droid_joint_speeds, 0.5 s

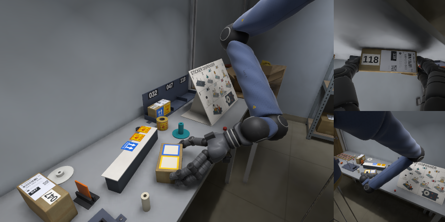R joints 54 34 -136 115 80 -56 -48, 588 -108 42, 83 18 -52, -20 98 0, 136, tips 0 -81 177, 15 77 178, -15 77 178. Torso joints 912. Base. Camera 487 318 458, 28 -85 -45, -95 -30 -3

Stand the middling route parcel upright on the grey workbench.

[-0.05, 0.03, 0.07, 0.00, -0.05, 0.03, -0.01, 0.21, 0.000, 0.000, 0.000, 0.000, 0.000, 0.000, 0.000, 0.000, 0.000, -0.002, 0.000, 0.000, -0.002]
